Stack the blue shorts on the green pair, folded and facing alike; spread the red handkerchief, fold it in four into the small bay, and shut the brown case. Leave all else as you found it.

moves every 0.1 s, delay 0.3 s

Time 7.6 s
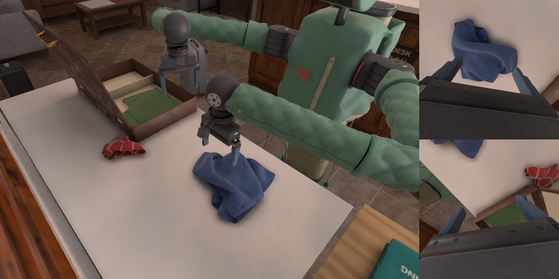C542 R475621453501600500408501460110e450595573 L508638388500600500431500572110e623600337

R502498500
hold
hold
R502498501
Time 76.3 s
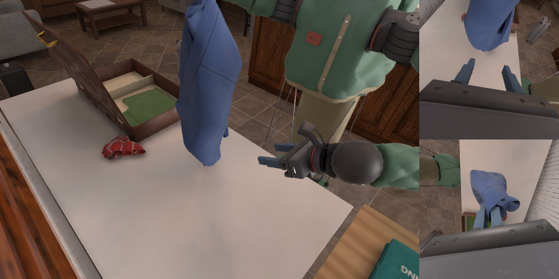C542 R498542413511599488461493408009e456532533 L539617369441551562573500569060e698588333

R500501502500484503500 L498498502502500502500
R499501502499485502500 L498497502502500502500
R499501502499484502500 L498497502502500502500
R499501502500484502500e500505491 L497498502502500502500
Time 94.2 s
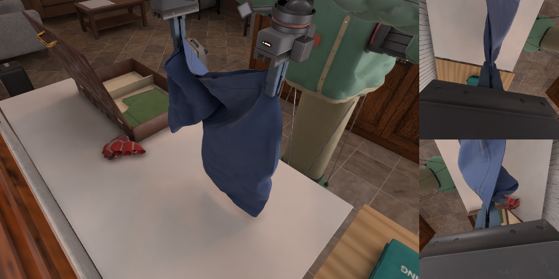C542 R480568418503600497427500431004e457525545 L532568364496600504573500569003e656536334

hold
hold
hold
hold
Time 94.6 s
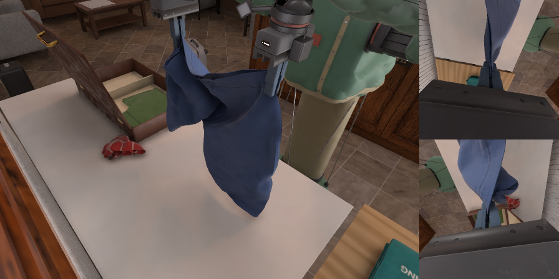C542 R480568418504600497427500431004e457525545 L532568364496600504573500569003e655536334

hold
hold
hold
hold
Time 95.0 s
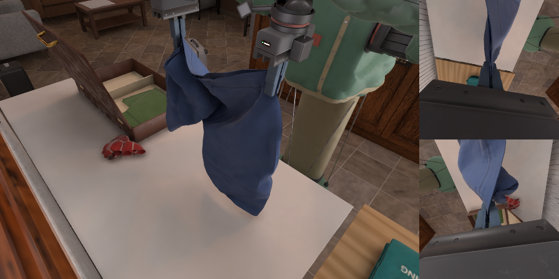C542 R480568418503600497427500431004e457525545 L532568364496600504573500569003e656536334

hold
hold
hold
hold
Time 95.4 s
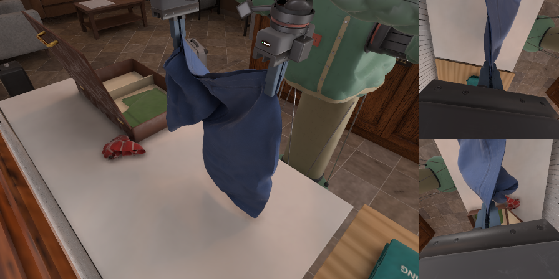C542 R480568418504600497427500431004e457525545 L532568364496600504573500569003e655536334

hold
hold
hold
hold
hold
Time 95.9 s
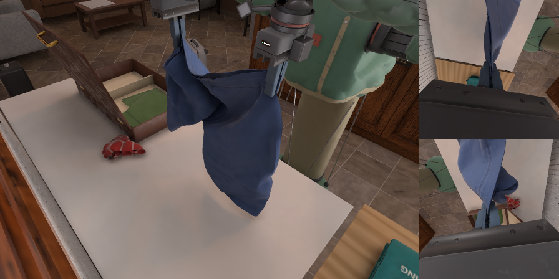C542 R480568418504600497427500431004e457525545 L532568364496600504573500569003e655536334

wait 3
R491494485498500503500 L492493484497500501500
R481490469497500506500 L483488466494499503500e485497503
R475488461497501507500e505495462 L479486457493499504500e483496504
R475488463496501507500e506495465 L480488457493499504500e483497503
R475487465496501507500e506497467 L479488460494500504500e481498503
R474489468496500507500e506499467 L479488464494500504500
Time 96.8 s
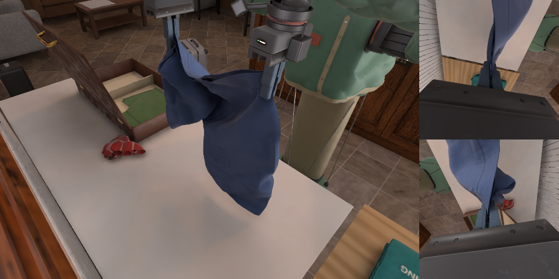C542 R474565408498600494428494431004e459523536 L526565353493600498572506569003e653535335

R474491471496500506500e506500468 L479490467494499504500
R474492473496500506500 L477492468494499504500
R472495473496501505500 L475495470495500504500
R471497473496501505500 L474497471495500504500
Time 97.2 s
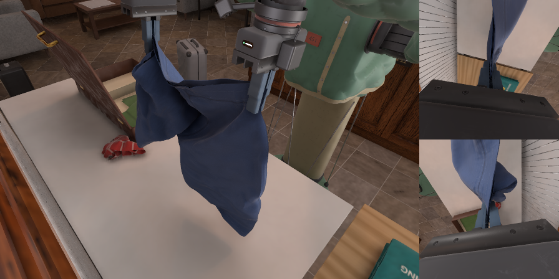C542 R463561394490599489428485432004e461521526 L517561336489599490572515568003e648533336

R469498473496500504500e505508470 L472498471495500504500e471504505
R469498473496500504500e506507469 L471498470495500504500e469503507
R467498474496500505500e506510467 L470498470496500505500e466505507
R468499475496500505500e506513466 L471498472496500505500e465507508
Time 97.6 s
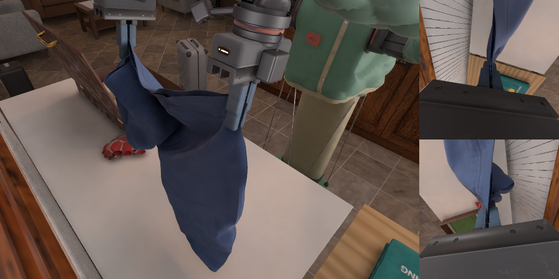C542 R451560381484597485429478433004e463522517 L506560323484597484571522567003e640534338

R470499477496500504500e507513467 L473499474496500504500e465507509
R474499480496500504500e507512469 L476499477496500503500
R480499486e506511474 L482500483497500503500
R487500491497500503500 L488500490497500503500
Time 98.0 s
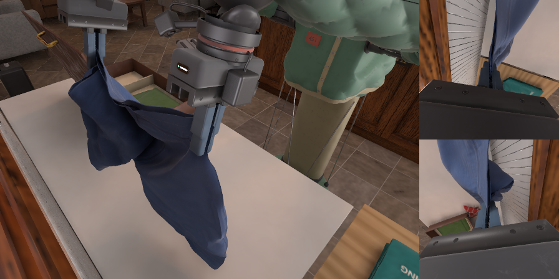C542 R438561370479596480431471434004e465524507 L494561310479596480569529566003e630534340

R496504498 L498503497498499503500
R504508506498500502500 L505507505498500502500
R511515512498500502500 L512515512499500502500
R516521516 L516521517499500501500
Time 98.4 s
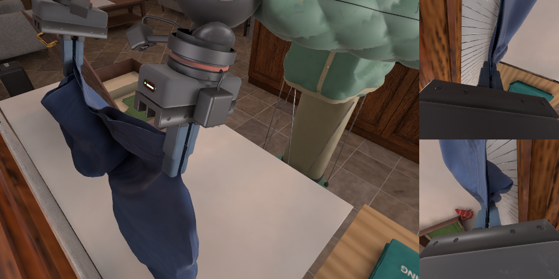C542 R431562365476594477432466435004e466526504 L488562305476594476568534565003e626535341

R520527519499500501500e491513512 L520527519499500501500
R521527520e492511513 L520528520499500501500
R522528521499501501500e492512513 L521529520499500501500
R521527520499501501500e492514511 L521526520499500501500
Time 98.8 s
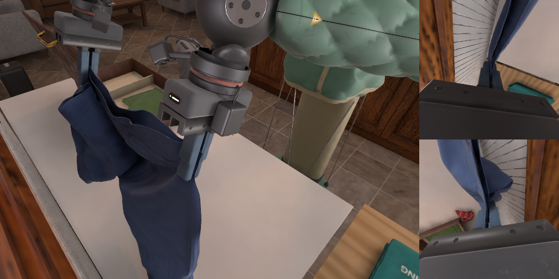C542 R437571370473593475433463436004e462528512 L494571310474593474568537564003e635539337

R520526520498500501500e492514511 L520526520499500502500
R520526520498499502500e493513510 L520527520499500502500
R520527520498500502500e493515510 L521528520498500502500
R520527520498500502500e494514509 L521526520498500502500
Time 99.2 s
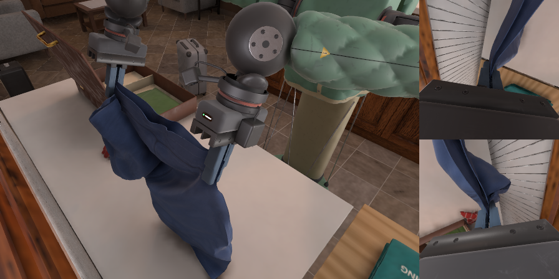C542 R446583378472592473433461437004e459531521 L503583318472592473567539563003e645544334

R521529521498500502500e494513510 L522529521498500502500
R521528520498500502500 L521528520498500502500
R514517513 L513517514
R506506506
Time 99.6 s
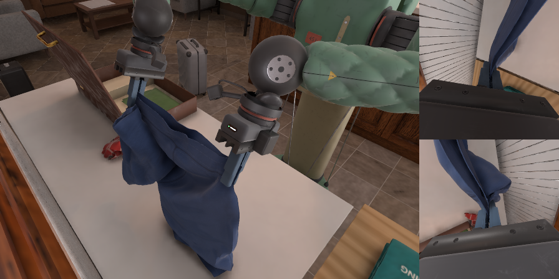C542 R455597387468590470434457438004e456534529 L512597327469590470565543562003e655549331

hold
hold
hold
R501497502499500501500
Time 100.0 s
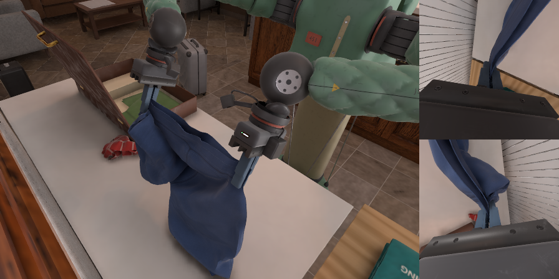C542 R457600389468590470435456438004e455536531 L514600329468590469565544562003e658552331

hold
hold
hold
hold
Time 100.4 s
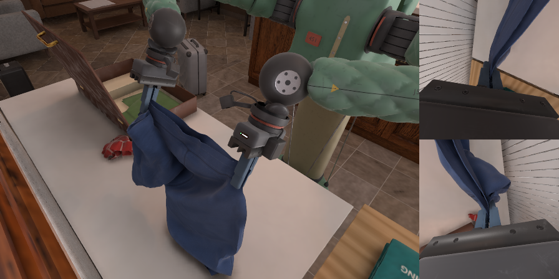C542 R457600389468590470435456439004e455536531 L514600329468590469565544562003e658552331

hold
R509511510499500501500 L509510510499500502500
R518524518498500502500 L519522518498500503500e510511498
R523530523497500503500 L524530523497500503500
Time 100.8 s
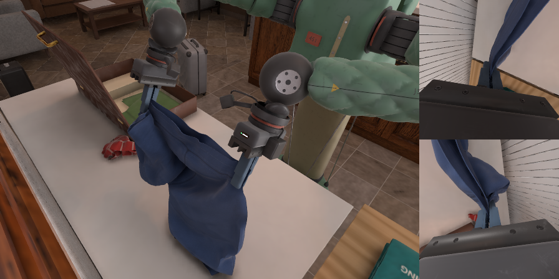C542 R457600389468590470435456439004e455536531 L514600329468590469565544562003e658552331

R524528522497500503500e495514507 L524529523497501503500
R523530522497500503500e496512504 L523530522498501503500
R523532522498500503500 L523531522498500503500
R522530521498500503500 L522530521497500502500
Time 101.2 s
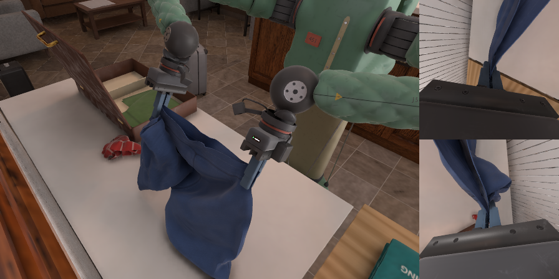C542 R465611397465587467436451440004e453540537 L523611337465587466563549560003e666556330

R522529522497500502500 L522530522497500502500
R522528522497500502500 L522528521498500503500
R523528522497500503500e496517502 L522528522498500503500
R522527521498500503500e497516499 L522526521497500502500e506514499
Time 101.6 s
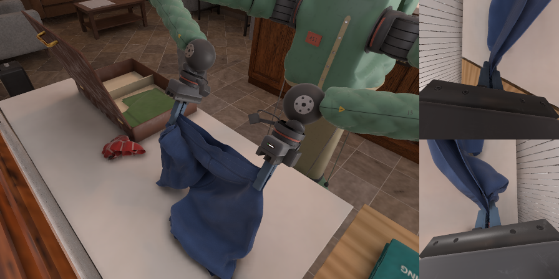C542 R476626407461584463438446442004e451545540 L533626347461584463561554558003e673562329

R522527521498500503500e497519498 L522526521497500502500e505514499
R521527521498500502500e497520498 L521527521498500502500e506516500
R521527520497500502500e497520499 L521526520498500503500e506518501
R521526520497500503500e498522496 L521526520498500503500
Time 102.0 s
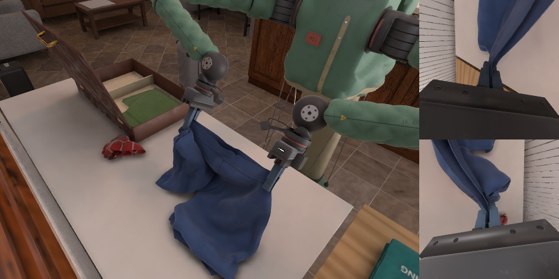C542 R484637414458582461441442444004e450552542 L541636354458582460559558556003e679569329

R521527521498500503500e498523495 L521527521497500503500
R521526520498500503500e498522494 L521527521497500502500
R521526520497500502500e499524495 L521526520498500502500
R521527521497500502500e499526496 L521525520498500502500
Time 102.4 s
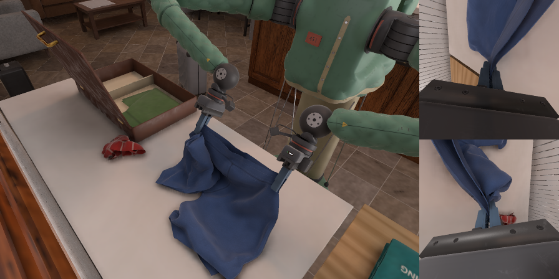C542 R492648423455579458443438446004e449560542 L550648362455579458557562554003e683575329

R520524520498500503500e499523494 L521524520498500503500
R520523519498500503500e499522493 L520522520498500503500
R519522518498500502500e500523494 L519522519498500502500e501511500
R518520518498500502500e500522496 L518520518498500502500e501517502
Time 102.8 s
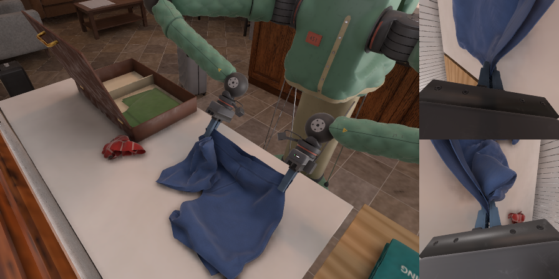C542 R501659431453576455445435448004e448569540 L558659370453576455555565552003e686583330

R517518518498500502500e501521495 L517518517498500501500
R517516517e502520494 L517516516498500501500
R516513515498500501500e502517495 L515513516498500502500
R516514515499500501500 L516514515
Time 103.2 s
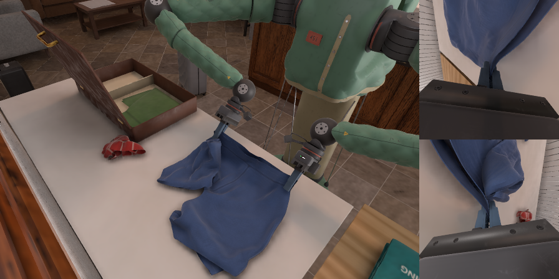C542 R509669438450573453447432450004e448578538 L566668378451573453553568551003e688590331

R514512514499500502500 L515512515499500501500
R514511514 L514510514499500501500
R512509513499500501500 L512508512499500501500
R507504508 L508505508
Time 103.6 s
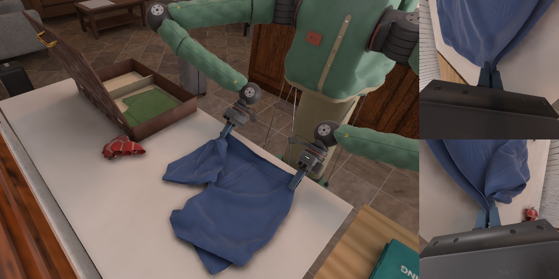C542 R515675444449572452448430451004e449585536 L572674384449572452552570549003e690595332

R503501504
hold
hold
hold
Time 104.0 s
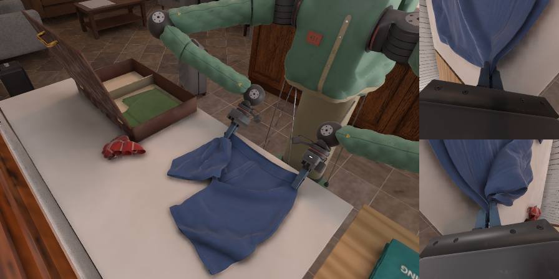C542 R518677447449571452449429451004e450589536 L575677387449571451551571549003e691598333

hold
L500499501
L499500501
R500499501
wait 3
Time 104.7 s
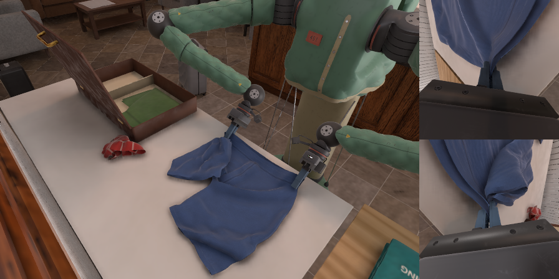C542 R518677447449571452449429451004e450589536 L575677387449571451551570549003e691598333

R500499501499500500516
hold
hold
hold
R500499501500500500510
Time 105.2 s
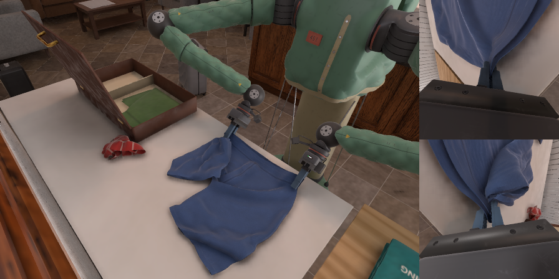C542 R518677447449571451448429452020e450590536 L575677387449571451551570549003e691598333

hold
hold
hold
hold
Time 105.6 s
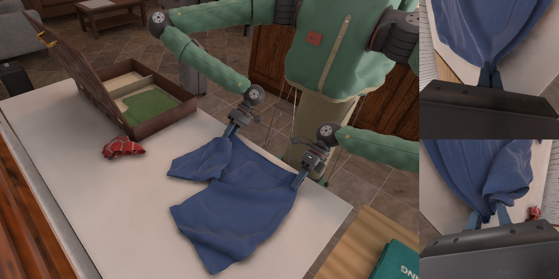C542 R518677447449571451448429452030e450589536 L575677387449571451551570549003e691598333

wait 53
R500500501
hold
hold
hold
R495498496500500500497e500494497
R490498490
R489498489
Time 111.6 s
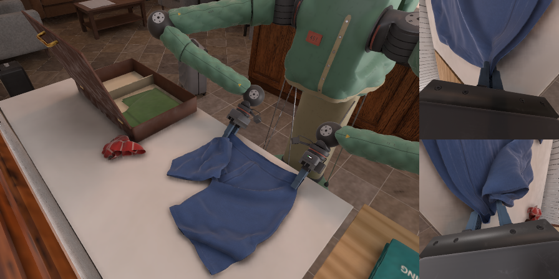C542 R518678447449571451448429452030e450590536 L575677387449571451551570549003e691598333

R492498492
R496498497
hold
R502499503
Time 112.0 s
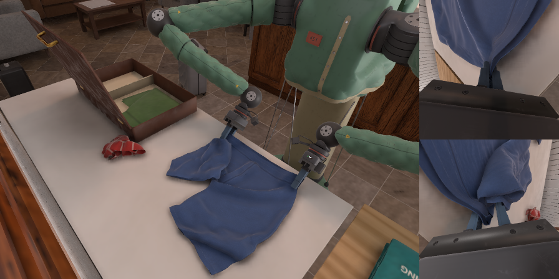C542 R514677442449571451448429451027e449587536 L575677387449571451551570549003e691599333

R505500506
R510501510
R512501512e501504496
R509500509e501502496
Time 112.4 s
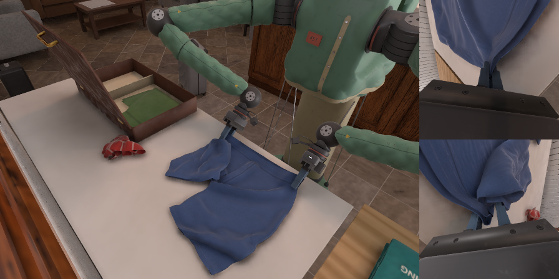C542 R515677443449571451448429452027e449588536 L575677387449571451551570549003e691599333

hold
hold
hold
hold
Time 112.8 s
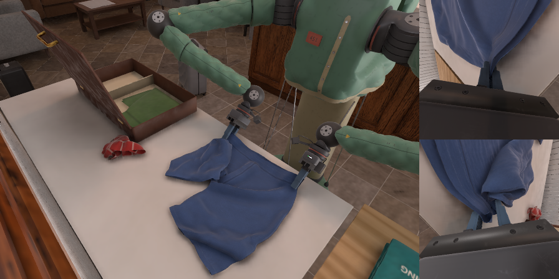C542 R518678446449571451448429452027e450589535 L575677387449571451551570549003e691599333

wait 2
R501498501500500500490
R501498501500500500490
R501498502500500500490
R501498502500500500490
R500498502500500500491
R500499501500500500496
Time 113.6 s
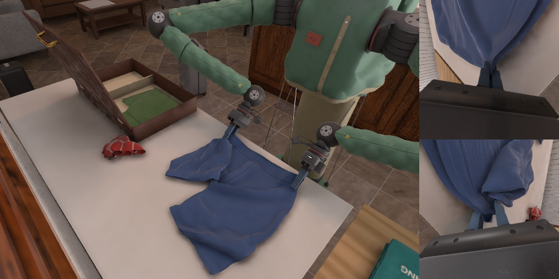C542 R518678446449571452448429451017e450589535 L575677387449571451551570549003e691599333

hold
R501499501500500500497
R501498501499500500497
hold
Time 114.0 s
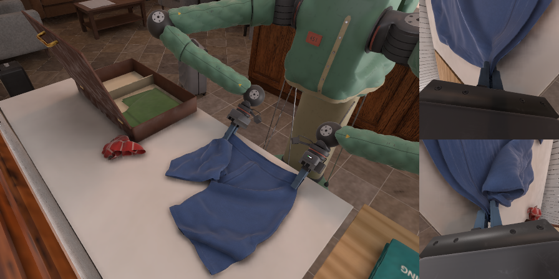C542 R518678446449571452448429451009e450589535 L575677387449571451551570549003e691599333

R500499502
hold
hold
hold
